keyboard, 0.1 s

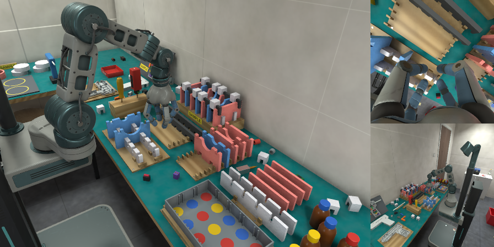R -88 567 933, -1 100 0, 39 0 -92, 37, tips 0 -28 158, 28 0 157, 0 28 157, -28 0 157. Base. Camera 699, 0 53 85, 100 -1 0

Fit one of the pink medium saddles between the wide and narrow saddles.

> d17 s5 e4 x1
